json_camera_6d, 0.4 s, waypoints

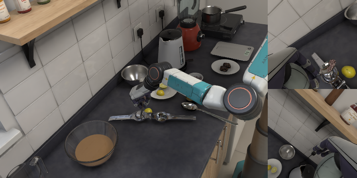R 204 -416 1075, 11 78 62, -85 -26 47, 93, tips 15 -10 122, 21 103 119, 4 105 123, -13 105 119, -28 102 98. L 36 69 1155, 16 78 61, 94 6 -33, 1, tips 16 -38 122, 23 -55 121, 6 -53 123, -8 -29 64, -17 -31 57. Camera 894, -11 -78 -62
{"right": {"position": [0.204, -0.416, 1.075], "rotation": [-0.523, 0.575, -0.629, -0.845, -0.255, 0.470], "gripper": 0.093, "thumb": [0.015, -0.010, 0.122], "index": [0.021, 0.103, 0.119], "middle": [0.004, 0.105, 0.123], "ring": [-0.013, 0.105, 0.119], "little": [-0.028, 0.102, 0.098]}, "left": {"position": [0.036, 0.069, 1.155], "rotation": [0.290, -0.627, 0.723, 0.943, 0.058, -0.327], "gripper": 0.001, "thumb": [0.016, -0.038, 0.122], "index": [0.023, -0.055, 0.121], "middle": [0.006, -0.053, 0.123], "ring": [-0.008, -0.029, 0.064], "little": [-0.017, -0.031, 0.057]}}

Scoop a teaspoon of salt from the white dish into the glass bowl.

{"right": {"position": [0.204, -0.417, 1.075], "rotation": [-0.523, 0.575, -0.629, -0.845, -0.256, 0.470], "gripper": 0.093, "thumb": [0.015, -0.010, 0.122], "index": [0.021, 0.103, 0.119], "middle": [0.004, 0.105, 0.123], "ring": [-0.013, 0.105, 0.119], "little": [-0.028, 0.101, 0.098]}, "left": {"position": [-0.036, 0.107, 1.103], "rotation": [0.213, -0.631, 0.746, 0.965, 0.017, -0.261], "gripper": 0.000, "thumb": [0.016, -0.049, 0.118], "index": [0.023, -0.050, 0.120], "middle": [0.006, -0.047, 0.120], "ring": [-0.008, -0.029, 0.063], "little": [-0.016, -0.031, 0.058]}}
